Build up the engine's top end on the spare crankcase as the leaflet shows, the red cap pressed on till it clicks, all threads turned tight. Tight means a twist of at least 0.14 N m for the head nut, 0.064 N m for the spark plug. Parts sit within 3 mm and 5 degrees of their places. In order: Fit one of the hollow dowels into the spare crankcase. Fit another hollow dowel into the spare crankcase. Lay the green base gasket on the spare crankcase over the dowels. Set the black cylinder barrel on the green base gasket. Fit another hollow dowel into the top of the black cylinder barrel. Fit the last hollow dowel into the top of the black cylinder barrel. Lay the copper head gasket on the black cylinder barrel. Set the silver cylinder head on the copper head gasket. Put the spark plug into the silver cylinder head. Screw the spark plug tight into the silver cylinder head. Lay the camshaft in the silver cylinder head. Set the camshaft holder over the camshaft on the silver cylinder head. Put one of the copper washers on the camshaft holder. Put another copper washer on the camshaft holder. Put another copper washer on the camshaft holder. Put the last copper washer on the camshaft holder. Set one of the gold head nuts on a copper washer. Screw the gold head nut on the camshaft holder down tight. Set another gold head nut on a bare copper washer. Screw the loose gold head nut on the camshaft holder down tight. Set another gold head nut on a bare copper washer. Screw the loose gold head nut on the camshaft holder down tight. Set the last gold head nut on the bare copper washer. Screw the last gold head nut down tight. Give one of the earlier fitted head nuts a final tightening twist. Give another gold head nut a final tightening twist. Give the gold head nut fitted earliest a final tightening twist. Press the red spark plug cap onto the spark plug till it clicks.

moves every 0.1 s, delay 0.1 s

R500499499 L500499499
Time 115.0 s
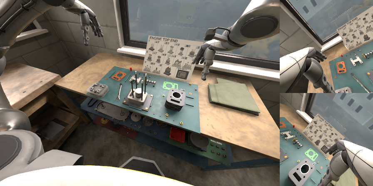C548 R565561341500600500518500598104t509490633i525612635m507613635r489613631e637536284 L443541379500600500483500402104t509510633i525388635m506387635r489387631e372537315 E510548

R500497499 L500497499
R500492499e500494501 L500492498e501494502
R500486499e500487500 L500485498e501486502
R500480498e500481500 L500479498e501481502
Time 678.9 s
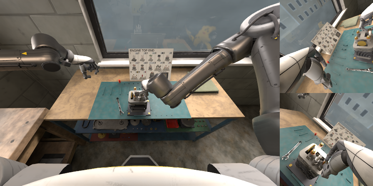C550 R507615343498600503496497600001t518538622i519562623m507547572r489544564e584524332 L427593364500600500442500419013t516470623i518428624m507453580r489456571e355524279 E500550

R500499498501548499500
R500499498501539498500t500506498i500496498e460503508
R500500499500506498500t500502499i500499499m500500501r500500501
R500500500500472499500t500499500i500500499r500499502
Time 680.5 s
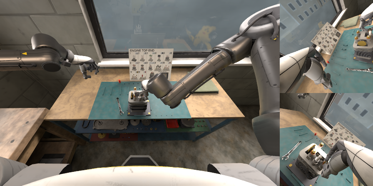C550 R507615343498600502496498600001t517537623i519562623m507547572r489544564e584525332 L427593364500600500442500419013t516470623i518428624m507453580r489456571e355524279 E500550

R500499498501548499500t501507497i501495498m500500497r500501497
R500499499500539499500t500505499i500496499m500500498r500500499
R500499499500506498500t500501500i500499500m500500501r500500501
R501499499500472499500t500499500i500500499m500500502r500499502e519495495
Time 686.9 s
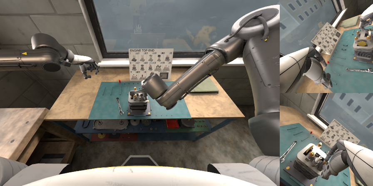C550 R506616343500600503474497597004t517535623i519564623m507547572r490544564e595526328 L427594364500600500442500419013t516470623i518428624m507453580r489456571e355524279 E500550

R502500500499461501500t501509497i501493497m500501502r500501501
R502499500499495502500t501508497i501493497m500500496r500500497
R501498500500529502500t500507498r500500497e484508511
R500499499500545501500t500507498m500500497r500500497
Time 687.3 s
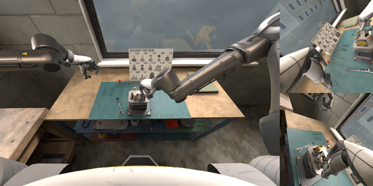C550 R506616343498600502448497585001t518537622i519562623m507547575r490544567e598526326 L427593364500600500442500419013t516470623i518428624m507453580r489456571e355524279 E500550

R500499499500548500500t500507498m500500497r500500497e453504520
R500499498500548499500t500508497m500500497r500501497
R500499498501548499500t501508497m500500497r500501497e448502516
R500499498501548499500
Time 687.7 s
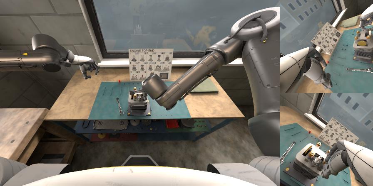C550 R507616343499600503514497599001t517537622i519562623m507547571r490544563e580528333 L427594364500600500442500419013t516470623i518428624m507453580r489456571e355524278 E500550

R500498498500539499500t500505498i501495498e460503507
R500498499500506498500t500502500i500499500m500500501r500500501
R501498500500472499500t500499500i500500499r500499502
R502499499500456500500i500500499e541496491
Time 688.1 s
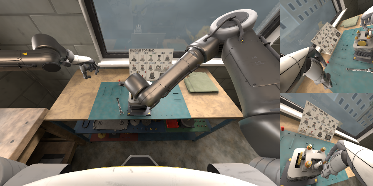C550 R507615342501600503542497591001t517537622i519563624m507547570r490545562e576528334 L428594364500600500442500419013t516470623i518428624m507453580r489456571e356524278 E500550

R503500499500453500500t500499500i500501500
R502499499500452500500t500499500i500501500e549497483
R502499499500456501500t500497500i500503500
R502499499500474502500t500497500
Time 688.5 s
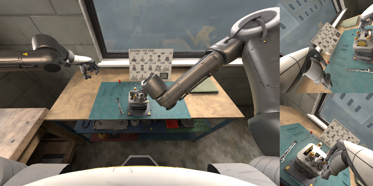C550 R506615343500600503475497597004t517535622i519564623m507547571r490544564e594526328 L427594364500600500442500419013t516470623i518428624m507453580r489456571e355524279 E500550

R501500499500491502500
R500500499t500499500i499502500m500500504r500500503
Ri499502500m500500506r500499505
R501499499500498500500t500502500i500499501m499500509r500499507
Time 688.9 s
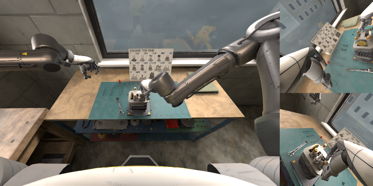C550 R506615343498600503460497592008t517532622i518568623m507547574r490544566e598527327 L427594364500600500442500419013t516470623i518428624m507453580r489456571e355524278 E500550

R501499499500489500500t501505500i501496501e507495495
R501499500500481500500
R502499500500477500500t501505500i500496500
R502499499500483501500t500502499i500498498m500500499
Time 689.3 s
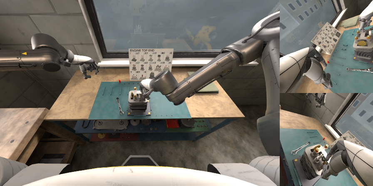C550 R506615343498600503444497583004t517535623i519564624m506547580r490543571e602525324 L427593364500600500442500419013t516470623i518428624m507453580r489456571e355524278 E500550

R501499500500508501500t500504498i500496497m500500497r500501498e496502503
R501499500499534501500t500505498i501495497m500500496r500500497
R500500499500546500500t501506498i501495498r500500497e462506521
R499500498500547499500t500507498m500500497r500500497
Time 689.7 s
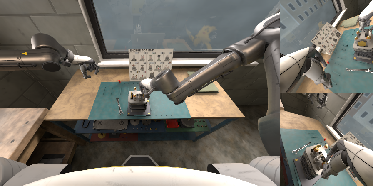C550 R506615343497600502463497593001t517536622i519562622m507547577r490543569e595527328 L427593364500600500442500419013t516470623i518428624m507453580r489456571e355524279 E500550

R499499498501547499500t500508498i500496499m500500497r500500497e447502519
R499499498501548499500t501508498m500500497r500500497
R499499498500548499500m500500497r500500497e449504512
R499499498500539498500t501506498i501497499
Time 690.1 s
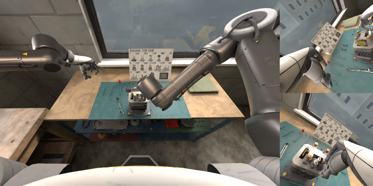C550 R507615343499600503531497595001t517537622i519562623m507547574r490543565e575529335 L427594364500600500442500419013t516470623i518428624m507453580r489456571e355524279 E500550

R499499499501506498500t500501499i500499499m500500501r500500501
R500499500501472499500t500499500i500500499r500500502
R502499500500456500500t500498500i500500499e539495490
R503499499500453500500t500498500
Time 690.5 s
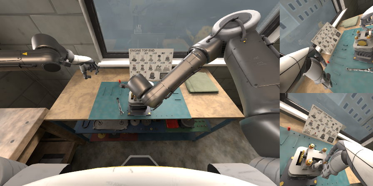C550 R507615343500600503526497596002t517536622i519563623m507547574r490543566e581528333 L428594364500600500442500419013t516470623i518428624m507453580r489456571e356524278 E500550

R503499498500452500500i500501500e551497483
R502499499500452501500i500500501m500500506r500500505
R501499500500452501500t500502500e546495479
R502499500500461502500t500505499i500497499m500501503r500500503
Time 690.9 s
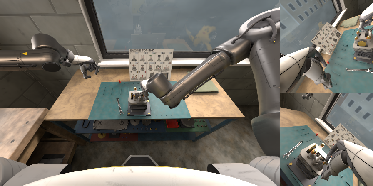C550 R506615343499600503458497591004t517534622i519564623m507546577r490543568e599526326 L427593364500600500442500419013t516470623i518428624m507453580r489456571e355524278 E500550

R502499499500495502500t501508498i501494497m500500497r500500497
R501500499499529501500t501508497i501494497r500500497e481507511
R499499498499544501500t500507498i501494498m500500497r500500497
R499499498500548500500t500506498m500500497r500500497e452504520
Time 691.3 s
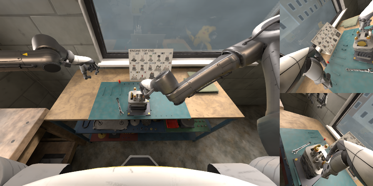C550 R506615343498600502462497593001t517537621i519562622m507546576r490543567e595528328 L427593364500600500442500419013t516470623i518428624m507453580r489456571e355524279 E500550

R499499498501548500500t500507498m500500497
R499499498501548499500t501507498m500500497r500500497e445503516
R499499498500548499500t501507498m500500497r500501497
R498499498500539498500t500505499i500496499r500500498
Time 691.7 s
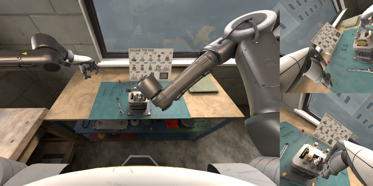C550 R507615343499600503531497595001t517537622i519561623m507547572r490543564e576529335 L427593364500600500442500419013t516470623i518428624m507453580r489456571e355524278 E500550

R499499499500506498500t500502500i500499500m500500501r500500501
R500499500500472499500t500499500i500500499e520494495
R502499499500456500500i500500499
R503499498500453500500t500499499i500501499r500500501e547496487
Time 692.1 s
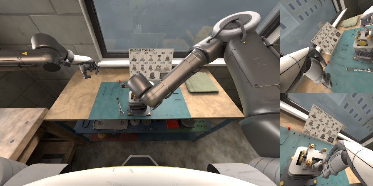C550 R507615343501600503526497597002t517536622i519562623m507547572r490544564e581528333 L428594364500600500442500419013t516470623i518428624m507453580r489456571e356524278 E500550

R503500499500452501500t500499500i500501500
R502499499500452501500t500501500m500500508r500500507e551497479
R502499500500453501500t500505499i500497499m500500506r500500505e544493478
R501499500500462502500t501508498i501494498m500501501r500501501
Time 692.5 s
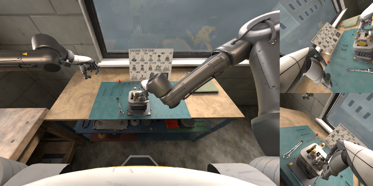C550 R506615343500600503457497590004t517535622i519564623m507546576r490543568e599526326 L427593364500600500442500419013t516470623i518428624m507453580r489456571e355524278 E500550

R501499499500495502500t501508498i501493498m500500496r500500497
R501499499499529502500t501507498r500500497e482507511
R500499499499545501500t500507498m500500497r500500497
R499499499500548500500t500507498i501494497m500500497r500500497e453505521
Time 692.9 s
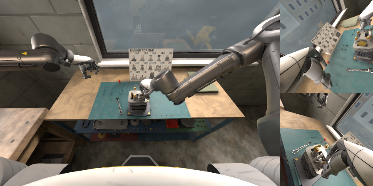C550 R506615343498600502462497593001t517537622i519562623m507546574r490544567e595528328 L427593364500600500442500419013t516470623i518428624m507453580r489456571e355524279 E500550

R500499498501548499500t501508498m500500497
R500499498501548499500t501508498m500500497r500501497e446503516
R500499499500548499500
R500499499500539499500t501505498i501496498r500500498
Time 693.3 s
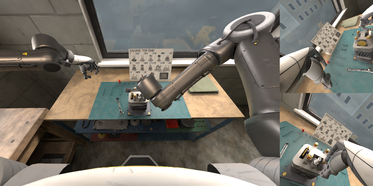C550 R507615343499600503530497595001t517537622i519561622m507547571r490544563e576530335 L427594364500600500442500419013t516470623i518428624m507453580r489456571e355524278 E500550

R500499499500506499500t500502499i500499500m500500501r500499501
R501500499500473499500t500500499i499500500r500499502e519495495
R503500499501457499500t500499500i500501500
R504499499501453500500t500499501e545495486
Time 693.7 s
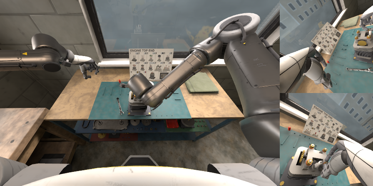C550 R507615343501600503526497596002t517536622i519562623m507547571r490544564e581529333 L428594364500600500442500419013t516470623i518428624m507453580r489456571e356524278 E500550

R503499499500452501500t500499500i500501499e551496482
R501499499500456501500t499497500i499503500
R501499499500473501500t499497500i499503500
Rt500497500
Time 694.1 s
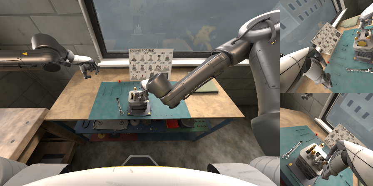C550 R506615343499600504463496593006t517533622i519565622m507547571r490544564e597528327 L427593364500600500442500419013t516470623i518428624m507453580r489456571e355524278 E500550

Rt500499500i500502500m500500503r500500502
Ri500502501m500500506r500500504
R501500499500497501500i500502501m500500507r500500505
R501500499500484500500m500500505r500500505
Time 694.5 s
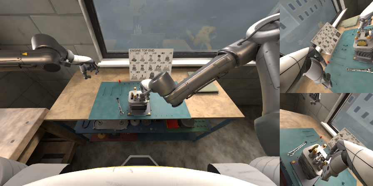C550 R506615343498600503460496592009t517532622i518568623m507546575r490544567e599528327 L427594364500600500442500419013t516470623i518428624m507453580r489456571e355524278 E500550

R502501499500472500500i499501500m500500503e519493488
R502501500499467500500
R502500499499470501500
Rm500501501
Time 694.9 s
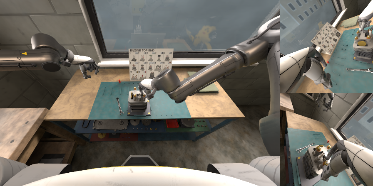C550 R506616343498600502428497570009t517532622i518569624m507546579r490544571e605524322 L427593364500600500442500419013t516470623i518428624m507453580r489456571e355524278 E500550

R500499499500497501500t500502500i500498500
R500499499500502500500t501505500i501495500
hold
R501499499t501505500i501495500
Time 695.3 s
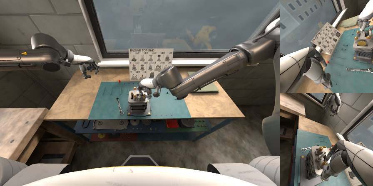C550 R506615343497600502424497565006t517534622i518566624m507547580r490544571e606524322 L427593364500600500442500419013t516470623i518428624m507453580r489456571e355524278 E500550

Rt500500499i500495500
Rt500499500i500495500
Rt500499500i500498500
Rt501506499i501496498m499500499
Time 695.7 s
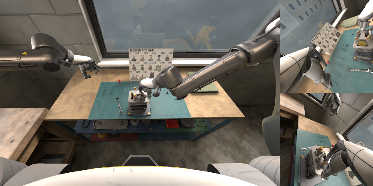C550 R506615343497600502424497565003t517535622i519562624m507547580r490544571e605524322 L427593364500600500442500419013t516470623i518428624m507453580r489456571e355524278 E500550

Rt501512497i501493496m500500496r500500497
Rt502515495i502490494
Rt501513495m500500497r500500497
Rt501513495i502489494m500500497r500500497
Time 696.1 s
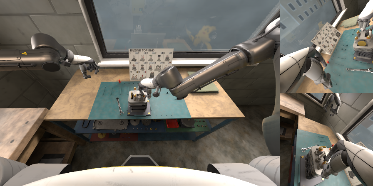C550 R506616343497600502424497565001t517537622i519561623m507547576r490544568e605524322 L427593364500600500442500419013t516470623i518428624m507453580r489456571e355524278 E500550

Rt501513496m500500497r500500497
Rt501513496m500500497r500500497
Rt501513496m500500497r500501497
Rt501513495i502490495m500500497r500501497
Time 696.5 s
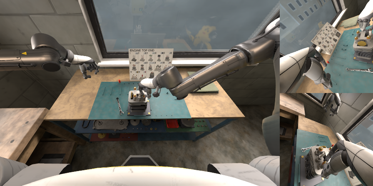C550 R506615343497600502424497565000t518538622i520558621m507548573r490544564e605524322 L427593364500600500442500419013t516470623i518428624m507453580r489456571e355524278 E500550

Rt501512496m499500497r500501497
Rt501513496m499500497
Rt501513496m499500497r499501498
R502504500t501513496m499500497
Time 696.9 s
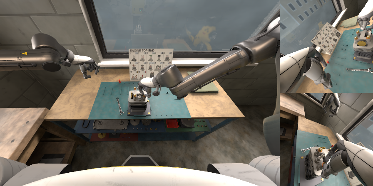C550 R506614343497600502424497565000t517537622i520557621m507549571r489545561e605523322 L427593364500600500442500419014t516470623i518428624m507453580r489456571e355524279 E500550

R502502500t501513496
R502501500t501508497i500498499m499499501r500500502
R502500500t500501499i499507502m499499505r501498507
Rt499496500i498512503m499498509r500499508
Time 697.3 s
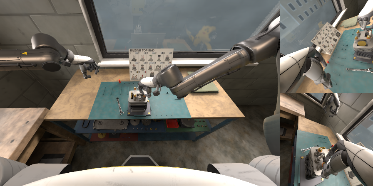C550 R506614343497600501424497565000t517537622i521558621m507549572r489545563e606522321 L427593364500600500442500419014t516470623i518428624m507453580r489456571e355524279 E500550

R501497500t499495500i497513503m500499508r500500507
R501488499m500498505r500499505
R501477498i499503500m500500502
R501470498m500500501e497471491
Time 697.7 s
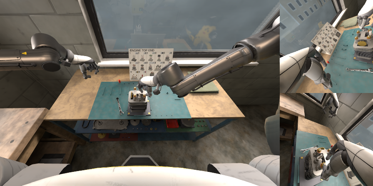C550 R506609343497600502424497565010t517532622i518570624m507547580r489543571e606518319 L427593364500600500442500419013t516470623i518428624m507453580r489456571e355524278 E500550

R500470498i500499500e497469490
R501481499e498480493
R501494499
hold
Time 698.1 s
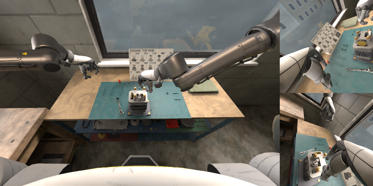C550 R506601343497600502424497565010t517532622i518570624m507547580r489543571e605510317 L427593364500600500442500419013t516470623i518428624m507453580r489456571e355524279 E500550

hold
hold
Rt499496503i499506505
Rt497484511i498520512
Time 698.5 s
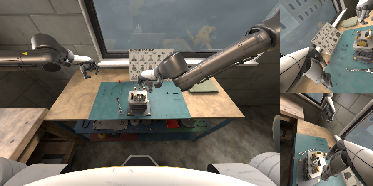C550 R506601343497600502424497565011t516532623i518571625m507547580r489543571e605510317 L427593364500600500442500419013t516470623i518428624m507453580r489456571e355524278 E500550

R501499499t494469512i498530511
Rt494464507i500531505
hold
Ri501513498
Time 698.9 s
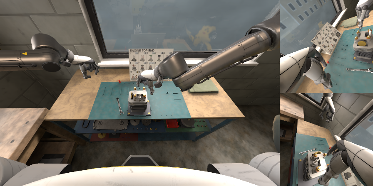C550 R506601343497600502424497565065t510496634i516606635m507547580r489543571e605510317 L427593364500600500442500419013t516470623i518428624m507453580r489456571e355524278 E500550

Rt499494499i500506499
hold
hold
hold
R501506498t501503501i500498501
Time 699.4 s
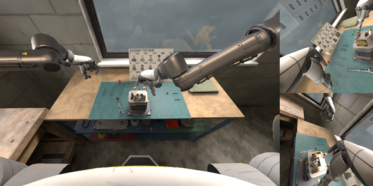C550 R506601343497600502424497565073t509490633i516612634m507547580r489543571e605510317 L427593364500600500442500419013t516470623i518428624m507453580r489456571e355524278 E500550

R501512498t501506501i500495501
R501510499t502509501i500492501
Rt502511500i500490500
Rt502510500i500490500
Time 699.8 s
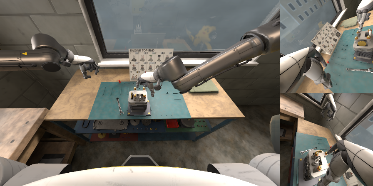C550 R506605343497600502424497565060t510499634i516603635m507547580r489543571e605514318 L427593364500600500442500419013t516470623i518428624m507453580r489456571e355524278 E500550

Rt502509500i500490500
R501499498t502509500i500490500
Rt502510500i500489500
Rt502510500i500489500
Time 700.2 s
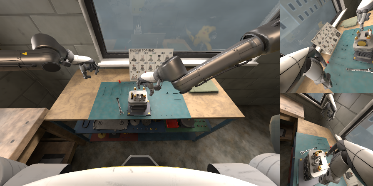C550 R506605343497600502424497565041t512511634i517590635m507547580r489543571e605514318 L427593364500600500442500419013t516470623i518428624m507453580r489456571e355524278 E500550

Rt502510500i500489500
Rt502509500i500489500
Rt501508500i500489500
Rt501507500i500490500
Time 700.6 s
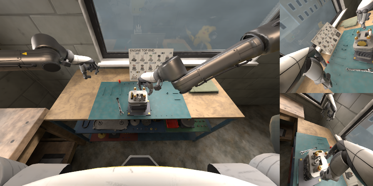C550 R506605343497600502424497565022t514523634i517575636m507547580r489543571e605514318 L427593364500600500442500419013t516470623i518428624m507453580r489456571e355524278 E500550

Rt501508500i499495500
Rt500499500i500498500
Rt500504499i501493499m500500499r500500499
Rt500501500i500498500m499500500r500501500
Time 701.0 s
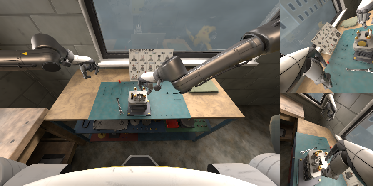C550 R506605343497600502424497565016t515526634i517571635m507547580r489543571e605514318 L427593364500600500442500419013t516470623i518428624m507453580r489456571e355524278 E500550

Rt501504500
Rt500503500r500500501
Rt500504499i500496499m500500499r500499500
Rt500509498i501489497m501500497r500500497
R501502499500499500500t500499500i500501500m501500500r500500499
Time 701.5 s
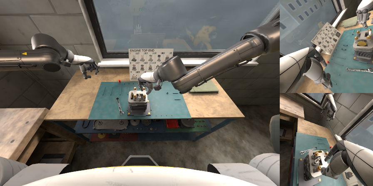C550 R506605343497600502424497565009t515531633i517567635m506547580r489543571e605514318 L427593364500600500442500419013t516470623i518428624m507453580r489456571e355524278 E500550

R501508498500497500500t500499501m500500501r500500501
R502513498500495500500r500500502
R502516499500495501500
R502515499500496501500
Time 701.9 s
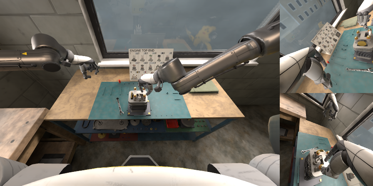C550 R506609343498600501421497561010t515532634i517569635m507547580r489543571e606518320 L427593364500600500442500419013t516470623i518428624m507453580r489456571e355524278 E500550

R501511499
R501506498501501500500
R500502498501503500500
R500500498500504500500
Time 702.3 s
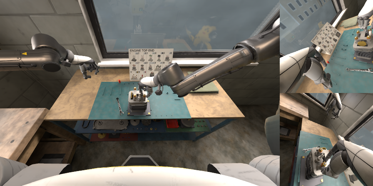C550 R506613342497600502420496560010t515532634i517569635m507547580r489543571e607522320 L427593364500600500442500419013t516470623i518428624m507453580r489456571e355524278 E500550

hold
R501499499
hold
Rt501504500i500497500
Rt501505500i500496500
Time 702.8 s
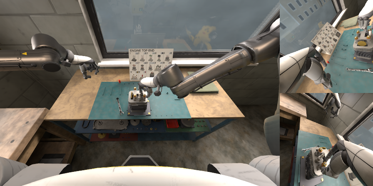C550 R506613342497600502422497562010t515532634i517569635m507547580r489543571e606523321 L427593364500600500442500419013t516470623i518428624m507453580r489456571e355524278 E500550

Ri500496500
Rt501504500i500495500
Rt500499500i500496500
Rt500499500i500495500
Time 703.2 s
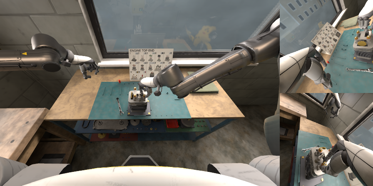C550 R506613343497600502422497562003t516536634i517564636m507547580r489543571e606523321 L427593364500600500442500419013t516470623i518428624m507453580r489456571e355524278 E500550

Rt500501500i500499500
Rt501510498i501492497m500500499r500500499
Rt502518495i503485494m500500496r500500497
Rt502522492i504480491
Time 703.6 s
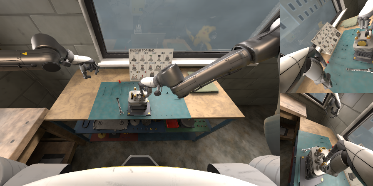C550 R506613343497600502422497562001t516537634i517561635m507547579r489544570e606523321 L427593364500600500442500419013t516470623i518428624m507453580r489456571e355524278 E500550

Rt502521492r500500497
Rt502521492i503480491m500500497r500500497
Rt502519493i502483493r500500497
Rt502521493i501483493m500500497r500500497
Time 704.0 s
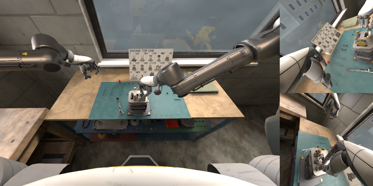C550 R506611343497600503422496562000t517539634i520558634m507548575r489544566e606521321 L427593364500600500442500419014t516470623i518428624m507453580r489456571e355524279 E500550

Rt502519493i501485494m500500497r500501497
Rt501514496i498491497m500500497r500501497
Rt500508498i499498499m500500497
R502508499t500506499i499499500m500500499r500501500
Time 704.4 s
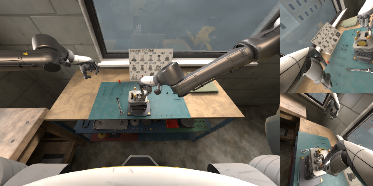C550 R506611343497600502422496562000t517539634i519556634m507548572r489545563e606521321 L427593365500600500442500419014t516470623i518428624m507453580r489456571e355524279 E500550

R502506499t500506499m500499501r500500502
R502503499t500503499m500499501r500500501
R501502499t500500499i500499500m499500500r500500499
R501501500t500499500i500500499m500501499e498498501
